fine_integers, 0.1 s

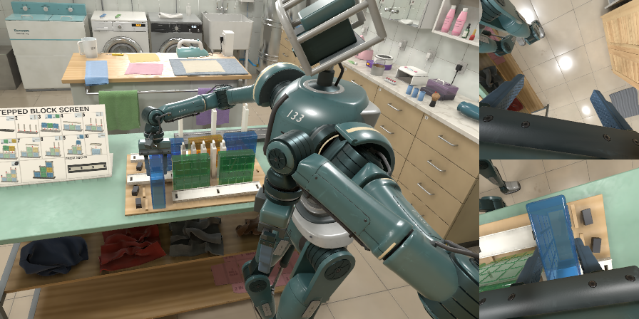R 447 -332 132, 0 21 -98, 100 0 0, 50. L 238 302 373, 0 -1 -100, 57 82 -1, 110. Base. Camera 449 733 855, -24 -81 -53, -97 24 7
44744,-33175,13150,-21083,-21133,-2219,4987,23813,30248,37318,9317,29993,-100,11000,0,0,0

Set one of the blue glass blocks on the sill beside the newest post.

44786,-33214,13652,-21080,-21134,-2211,3983,23829,30238,37341,9318,29993,-100,11000,-2,1,0
